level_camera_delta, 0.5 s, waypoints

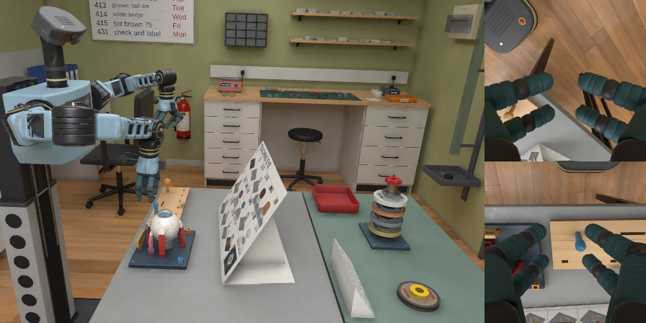R -291 527 1104, -9 100 -1, 1 1 100, 37, tips 19 -26 131, 19 27 131, -19 27 131, -19 -26 131. L -309 437 1574, 0 100 1, 66 0 75, 20, tips 19 18 109, 19 -18 109, -19 -18 109, -19 18 109. Base. Camera 638, 1 34 94, 100 -3 0

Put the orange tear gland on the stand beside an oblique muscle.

R540499722501499490498t500500500i500499501m500498500r500501500 L500500501500500500501t500499500i500500500m500500500r500499500 B500500500
